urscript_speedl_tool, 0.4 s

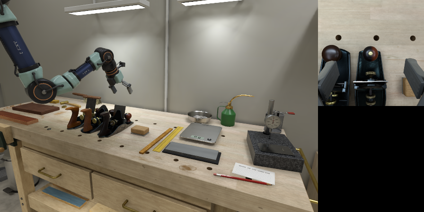R -196 205 1050, 27 84 47, 91 -7 -41, 92. Base. Camera 391, 0 26 97, 100 -1 0

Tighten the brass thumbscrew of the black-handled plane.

speedl(in_tool([0.022, 0.007, -0.026, 0.10, 0.21, 0.10]), a=5)
rq_move(0)
set_base([0.000, 0.000, 0.000])
